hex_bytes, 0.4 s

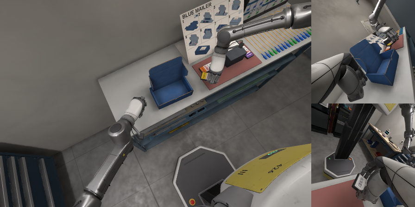R 274 818 473, 1 100 0, -31 1 -95, 45, tips 14 21 134, 25 82 135, 6 82 136, -11 78 131. L -112 786 299, 17 88 44, -31 47 -83, 0, tips 22 -48 87, 19 -51 134, 7 -47 81, -11 -43 71. Base. Camera 1786, -6 93 36, 100 7 0

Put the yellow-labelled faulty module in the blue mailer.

629AC275D7FF803D3CB5A800800800800800800800800800800800800800800800800800800FFF800800800800800800800800800800800800800800800
